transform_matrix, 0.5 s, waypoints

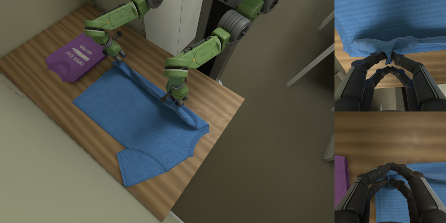R 489 -273 822, -30 -2 -95, -6 100 0, 0, tips 18 -3 147, 18 6 148, -18 4 145, -18 -12 145. L 498 156 872, -12 1 -99, -8 -100 0, 0, tips 18 4 147, 18 -11 146, -18 -4 148, -18 5 147. Base. Camera 823 369 1576, -32 -27 -91, -67 75 1
right matrix: -0.951 -0.058 -0.304 0.489 -0.056 0.998 -0.016 -0.273 0.304 0.002 -0.953 0.822; gripper: 0.000; thumb: 0.018 -0.003 0.147; index: 0.018 0.006 0.148; middle: -0.018 0.004 0.145; ring: -0.018 -0.012 0.145
left matrix: 0.989 -0.082 -0.120 0.498 -0.081 -0.997 0.015 0.156 -0.121 -0.005 -0.993 0.872; gripper: 0.000; thumb: 0.018 0.004 0.147; index: 0.018 -0.011 0.146; middle: -0.018 -0.004 0.148; ring: -0.018 0.005 0.147
base: 0.000 0.000 0.000

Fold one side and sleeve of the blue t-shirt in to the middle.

right matrix: -0.963 -0.058 -0.264 0.457 -0.057 0.998 -0.010 -0.275 0.264 0.005 -0.965 0.842; thumb: 0.018 0.028 0.125; index: 0.018 -0.040 0.112; middle: -0.018 -0.035 0.116; ring: -0.018 0.028 0.119
left matrix: 0.997 0.015 -0.075 0.421 0.015 -1.000 0.003 0.149 -0.075 -0.004 -0.997 0.901; thumb: 0.018 -0.026 0.126; index: 0.018 0.030 0.118; middle: -0.018 0.039 0.113; ring: -0.018 -0.038 0.113
